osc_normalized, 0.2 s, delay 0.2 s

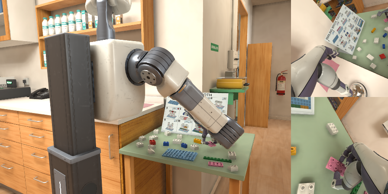R 561 -192 34, 0 0 -100, 73 -68 0, 18, tips 17 21 107, 18 63 108, 6 44 67, -10 40 60, -21 40 54. L 441 320 382, 0 0 -100, -91 42 0, 96, tips 15 12 123, 21 -106 124, 4 -106 125, -13 -107 122, -28 -104 102. Base. Camera -473 -663 447, 74 66 -14, 67 -74 -3

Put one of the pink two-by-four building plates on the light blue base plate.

[-0.209, 0.160, 0.016, -0.001, 0.004, 0.330, 0.95, 0.000, 0.000, 0.000, 0.000, 0.000, 0.000, 0.000, 0.000, 0.000, 0.000, 0.000, 0.000, 0.000, 0.000, 0.000, 0.000, 0.000, 0.000, 0.000, 0.000, 0.000, -1.00, 0.000, 0.000, 0.000, 0.000, 0.000, 0.000, 0.000, 0.000, 0.000, 0.000, 0.000, 0.000, 0.000, 0.000, 0.000, 0.000, 0.000, 0.000]
